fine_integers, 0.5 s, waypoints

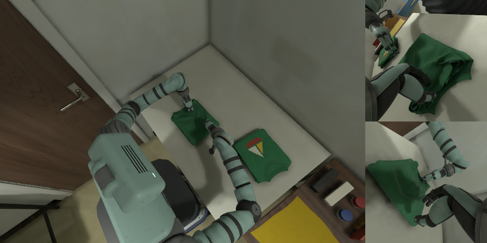R 455 156 851, 33 22 -92, -9 97 21, 35, tips 12 16 105, 18 63 106, 4 63 105. L 421 354 814, -1 21 -98, -5 98 21, 23, tips 13 -22 105, 18 -57 105, 3 -57 105. Base. Camera 207 -173 1859, 12 40 -91, 84 -53 -12
45525,15564,85067,-764,27730,3108,3469,1244,1576,10457,1803,6325,10556,381,6284,10531,42110,35409,81437,714,-31227,-3241,2276,1256,-2165,10471,1807,-5706,10516,317,-5694,10515,0,0,0

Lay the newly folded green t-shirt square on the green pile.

46249,16382,84675,-796,27486,3173,3499,1258,1549,10459,1800,6332,10553,385,6292,10528,41928,38249,81511,726,-31220,-3285,2255,1225,-2165,10478,1810,-5709,10514,319,-5703,10514,-1,-10,-2
